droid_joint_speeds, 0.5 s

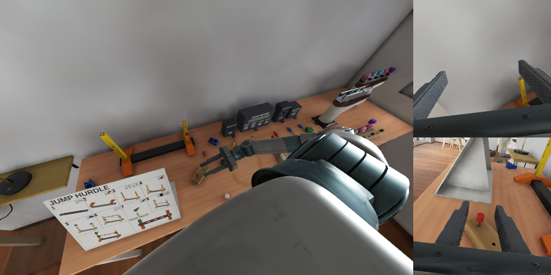R joints -1 63 -46 106 -31 35 -120, 372 -203 100, 22 93 -28, 97 -23 0, 46. L joints 0 54 60 123 -74 76 -23, 454 492 617, 83 -54 -13, -55 -82 -16, 128. Torso joints 825. Base. Head -34 53. Camera 114 -42 782, 50 -34 -80, -56 -83 0

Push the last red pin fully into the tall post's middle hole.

[0.08, -0.21, -0.09, -0.17, -0.12, 0.01, 0.00, 0.64, 0.00, 0.00, 0.00, 0.00, 0.00, 0.00, 0.00, 0.00, 0.000, 0.000, 0.000, 0.000, 0.00, 0.00]
